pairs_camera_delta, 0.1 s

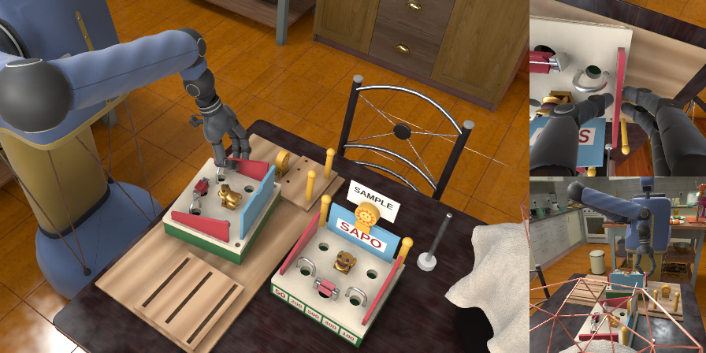R -76 -43 1410, 32 71 63, 40 -70 59, 13, tips 0 -18 176, 15 17 178, -15 17 178. Base. Camera 1139, 3 -67 -74

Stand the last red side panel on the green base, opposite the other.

position x=-1 y=-4 z=-3 grip=+31 thumb thumb_x=+0 thumb_y=-17 thumb_z=+0 index index_x=+0 index_y=+16 index_z=+0 middle middle_x=+0 middle_y=+17 middle_z=+0 | base forward=+0 left=+0 turn_left=+0.0
